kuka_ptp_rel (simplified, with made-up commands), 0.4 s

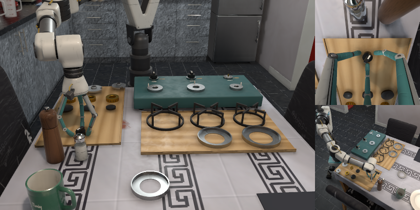R joints 77 60 -83 43 -90 78 -47, 595 -598 23, 0 0 -100, -87 -50 0, 46, tips 0 -30 199, 25 15 199, -25 15 199. Torso joints 320. Base. Camera 1468 -867 549, -75 50 -44, 56 83 1

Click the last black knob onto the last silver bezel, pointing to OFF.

GRIP(37.6)
SET_thumb({thumb_x 0.0, thumb_y 4.1, thumb_z 0.0})
SET_index({index_x -4.1, index_y -3.1, index_z 0.3})
SET_middle({middle_x 4.8, middle_y -2.2, middle_z -0.7})
